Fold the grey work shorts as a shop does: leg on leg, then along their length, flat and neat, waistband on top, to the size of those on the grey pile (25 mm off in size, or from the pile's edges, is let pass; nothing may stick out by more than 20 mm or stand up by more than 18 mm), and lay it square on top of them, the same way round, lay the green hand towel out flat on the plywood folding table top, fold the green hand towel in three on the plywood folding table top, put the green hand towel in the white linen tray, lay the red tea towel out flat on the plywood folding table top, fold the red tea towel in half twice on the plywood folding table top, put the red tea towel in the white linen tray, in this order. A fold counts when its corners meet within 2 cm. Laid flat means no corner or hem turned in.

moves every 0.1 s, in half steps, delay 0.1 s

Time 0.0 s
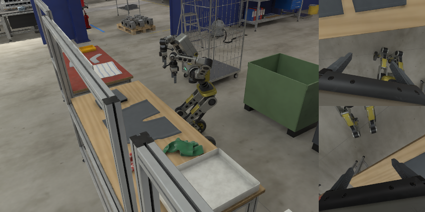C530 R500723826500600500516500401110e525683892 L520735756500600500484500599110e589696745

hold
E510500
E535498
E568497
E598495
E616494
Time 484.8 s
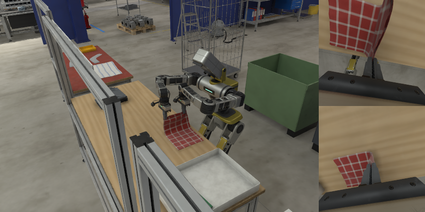C530 R499759638500600500453500588003e493714711 L535759656500600500453500588003e568709594

R524498458 L524498458499498502500
R523502460500500500500 L524502458
R522506457 L522506457e534502465
R522512457 L523512460e534502468
R520518460 L522518461
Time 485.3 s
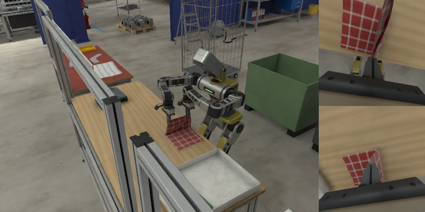C530 R506759626500600500453500588003e497714698 L541759644499600500452500588003e577710583

R520522463 L522522461
R520524463 L520524463
R519528465 L519526465
R517530468 L518530466
R516534470 L516534470
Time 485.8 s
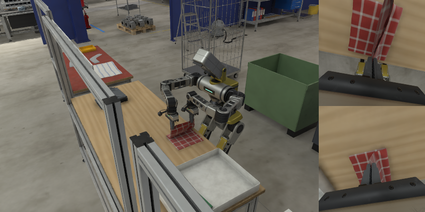C530 R511765617500600500453500588003e502716688 L547765635500600500452500588003e587713575

R515536471 L516534472
R514536473 L515536471
R514536473 L515538471
R514538473 L516538472
R515538474 L515536474
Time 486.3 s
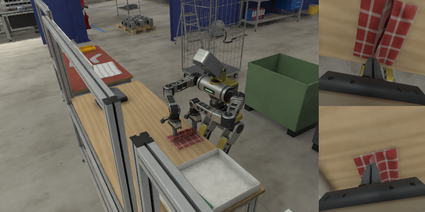C530 R515776608500600500453500588003e507721681 L552776626500600500452500588003e595719570

R515538474 L515536474
R514538473 L515538474
R514538473 L514540476
R513536477 L513538477
R506522487 L507522486
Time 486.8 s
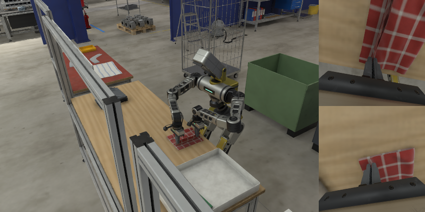C530 R519787601501600500453500588003e515727673 L556787619500600500452500588003e604725566

R501506496
hold
hold
R500502500 L502500497
R501504498 L505502493
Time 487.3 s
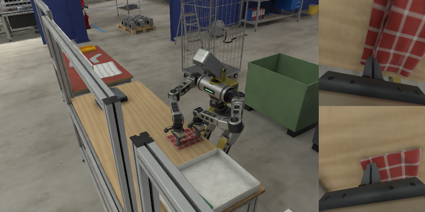C530 R520788600500600500453500588003e517728672 L556788618500600500452500588003e606726566

R501504498 L504504491
R501506498 L503506492
R498508499 L502508497498502499500
R499508497 L501508498
R501508498 L500510500
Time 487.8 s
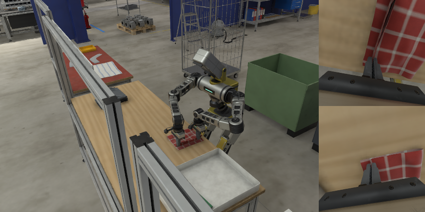C530 R520790599500600500453500588003e517729671 L557790616500600499453501588003e608727565

R501508498 L502510501
R500506500
R500506500502498501500
hold
hold
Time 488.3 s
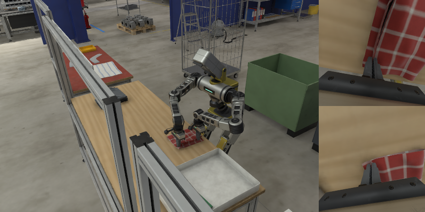C530 R520791599500600500452500588003e518729671 L557791616500600499453501588003e607728565

R500502500500500500510 L500500500501500498510
R502502497 L503502495
R504500491500500500512 L504502491502500501512
R505500489 L505500489
R508500488500502500513 L506500487500500500512
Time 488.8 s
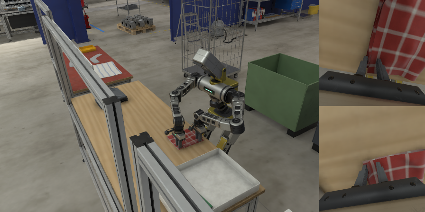C530 R521791598500600501452499588025e519730670 L558792615500600500453500588025e609728565

R508500488 L506500487
R505500489500500500512 L506500487500500500513
R505500489 L505500489
R505500489497500501500 L504500491
L505500493
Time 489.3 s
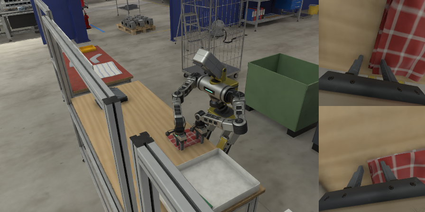C530 R523791595500600501453500588050e524730666 L560792611500600500453500588050e613727564

R501500498
hold
hold
R499498497502500501493 L502500497500498500500
R502496494503500499486 L506498495
R502498494 L508498496
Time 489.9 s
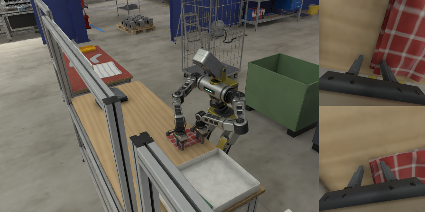C530 R523791594500600500453500588043e525730666 L560792611500600500452500588050e614727564

R502500494500500500495 L509498497
R501500496 L511498498
R501500496500500500496 L511500498e508490498
R501500496 L510500500e509490497
R501500496500500500496 L510500500e508496498
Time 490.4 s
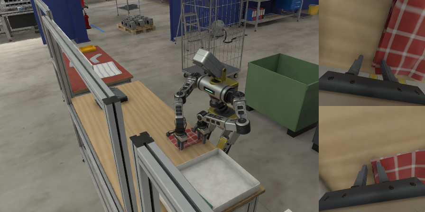C530 R523791592500600501453499588027e528729664 L563791610500600500452500588050e617726563

R501500496 L512500501e511502498
R502500497500500500497 L512500501
L510500500
L510500500
R500500500497500501500
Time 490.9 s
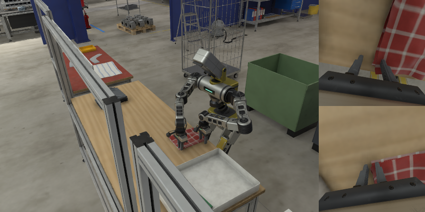C530 R524791592500600501453499588020e530729663 L566791610500600500452500588050e620726563

hold
R498500499500500500500
hold
hold
hold
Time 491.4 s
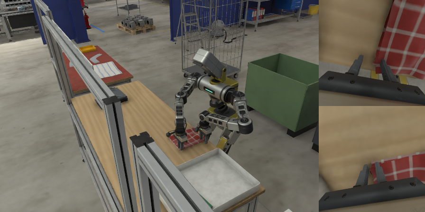C530 R524791591500600500453500588020e530729663 L567791610500600500452500588050e620726563

hold
R499502502 L498500499
R496502502 L497500498
R492502502 L494500498
R492502502 L492500497
R492500502 L492500497
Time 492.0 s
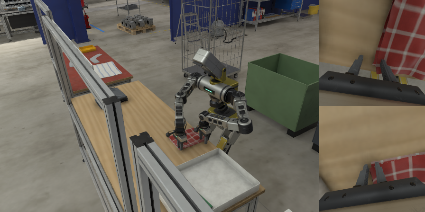C530 R523791592500600500453500588020e529730663 L566791609500600500452500588050e620726563

R492500502 L493500495
R492500502 L495500497
R492500502 L494500498
R492500502 L494500498
R493500500 L494500498
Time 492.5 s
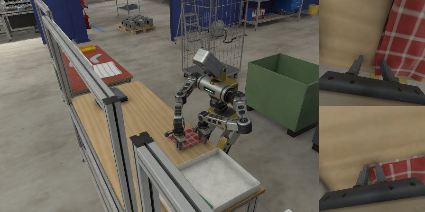C530 R520792592500600500453500588020e529730663 L564791609500600500452500588050e619726563

R493500500
R494500501500498500500 L497500498
hold
hold
hold
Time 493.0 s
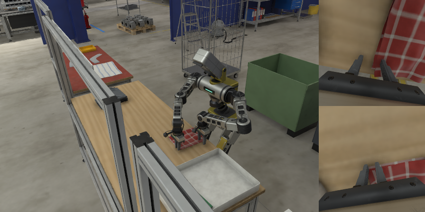C530 R519792592500600500452500588020e529730663 L563791608500600500452500588050e618726563

R502496494497500498508 L499498502
R508490488493502495516 L498496503500500500497
R511490488491502496500 L498496506
R513492492489500495500 L502498508499502502500
R516496499e477510516 L502498508
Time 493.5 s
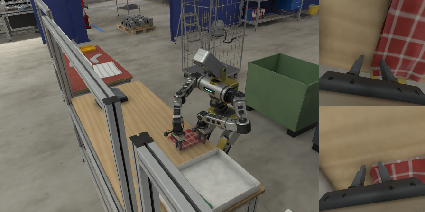C530 R521790590503600495453506588036e527729664 L563790609500600500452500588047e618726563

R518498505 L501500506500500500500
R519500508 L499500504
R516498509 L499500504500500500497
R516500509 L501502503
R514502507500500500497 L501504503
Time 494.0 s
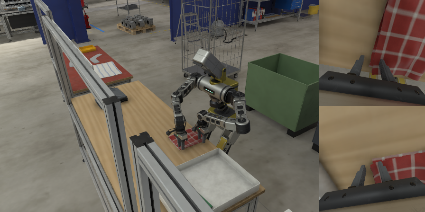C530 R525789592504600493453508588036e522730668 L563790611499600500453500588044e617726563

R509508504 L501508503
R503512502 L502512501
R502510501 L500510500
hold
hold
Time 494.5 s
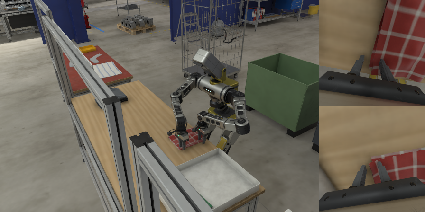C530 R527791593504600493453508588033e521732669 L563792611499600500453500588044e616727563

hold
R499500502500500500497 L499500502500500500494
R498500503500500500493 L497500505500500500488
R497500505 L495500507
R498500503500500500495 L498500506500500500494
R498500503 L498500506
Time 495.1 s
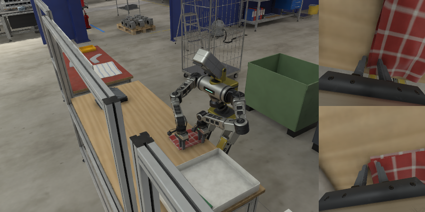C530 R527791593504600493453508588021e520732669 L562792612500600500453500588026e615727564

R498500503500500500496 L497500505500500500492
R497500505 L497500505
R499500504500500500496 L497500505501500498495
R499500504 L497500505
R497500505500500500496 L497500505500500500496
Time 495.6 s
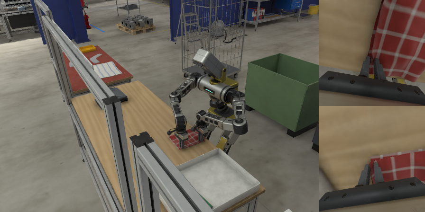C530 R526791594504600493453508588013e519732670 L561792614500600500453500588013e613728564

R497500505 L497500508
R498500503500500500495 L497500508500500500495
R498500503 L497500505
R498500503 L498500503
L498500503
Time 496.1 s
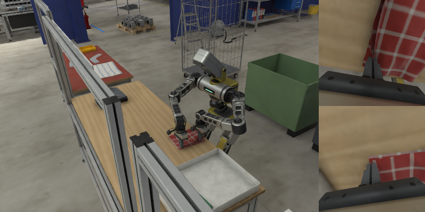C530 R526791596504600492453508588002e518732671 L561792615500600500453500588003e611728564

R499500502
L500500500500498500490
hold
hold
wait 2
R498492503 L499490502500502500500
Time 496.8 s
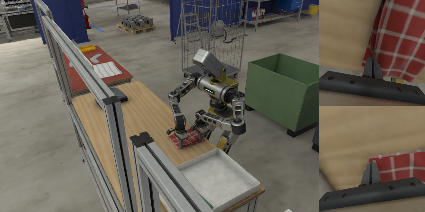C530 R525791596504600492453508588002e517732672 L561792615500600500452500588002e611728564

R495484507 L497480505
R493480510504500501500 L494476508
R492482512508500503500 L493478510
R494482513507500505500 L492480512
R493482514505500503500 L491480513
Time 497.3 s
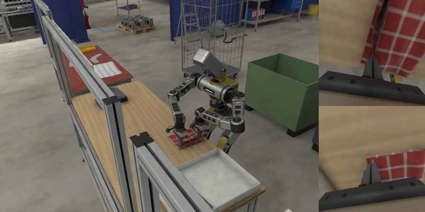C530 R524787598503600495453505588002e516730672 L559788617500600500453500588002e609726565

R490482515506500502500 L493480514
R491484513506500502500 L494482513
R494490508 L495490507
hold
L500500500
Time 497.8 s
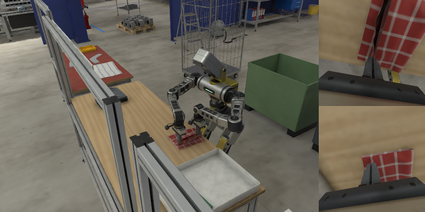C530 R522783601500600500453501588002e515727673 L558783620500600500453500588002e605724566

hold
hold
R499498502 L499496502
R494482513 L492482512
R485466526 L486468524e467478509
R480462532 L483462532
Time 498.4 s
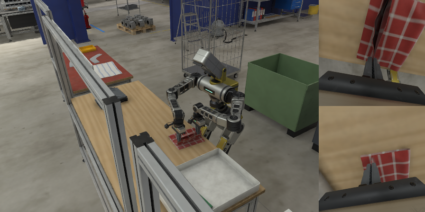C530 R521781602500600500453500588002e513726674 L557781621500600500453500588002e604723566

R482462534 L480462532
R482464534 L480466532
R479466534502500501500 L479466534
R480466537 L480466537
R480466537 L480466537
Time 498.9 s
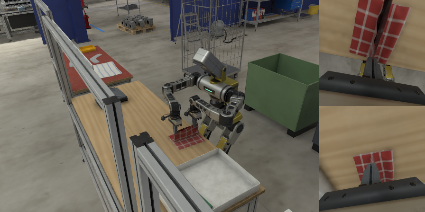C530 R515770613500600500453500588002e505721683 L551770631500600500453500588002e593717571

R478468536 L480468537
R480468537 L478468536
R478470539 L478470536
R477474540 L478474539
R476480542 L476480542
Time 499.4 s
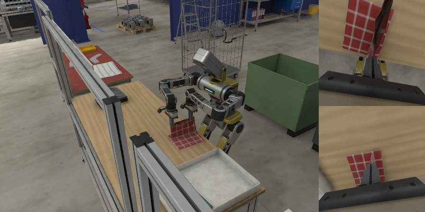C530 R509761623500600500453500588002e499716693 L545761641500600500453500588002e582712578

R475486543 L475486543
R474494545 L474494545
R474498545 L474498545e466486542
R474500545 L475500543e470486540
R475500543 L477500540e472496537
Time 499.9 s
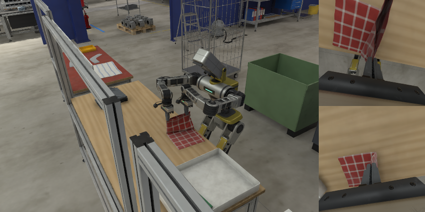C530 R502759635500600500453500588002e494716705 L538759654500600500453500588002e572709589

R485500526 L486500524e483502522
L496500509
R500500500 L500500500
hold
hold
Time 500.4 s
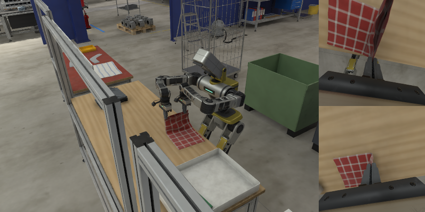C530 R500759640500600500452500588002e492716711 L536759658500600500453500588002e568708594

hold
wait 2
R505498493 L505498493513498509500
R508496488 L509496487526498515500
R511496484 L512496482532500517500
R512498486 L511498484534502518500
